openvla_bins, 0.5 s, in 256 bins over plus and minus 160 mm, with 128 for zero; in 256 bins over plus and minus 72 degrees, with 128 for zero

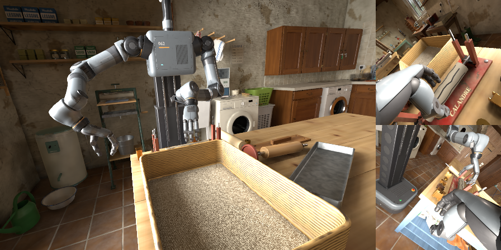R -353 114 737, 8 96 27, 93 -17 34, 33, tips 16 22 123, 26 72 125, 6 71 125, -15 72 121. L 6 47 775, 6 96 28, 0 -28 96, 62, tips 16 -7 124, 27 -85 125, 6 -86 125, -16 -86 121. Base. Camera 1163, -6 -96 -28

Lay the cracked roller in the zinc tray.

128 128 128 128 128 128 89 128 128 128 128 128 128 128 128 128 128 128 128 122 138 109 126 99 119 164 128 128 128 128 128 128 128 128 128 128 128 128 128 128 128
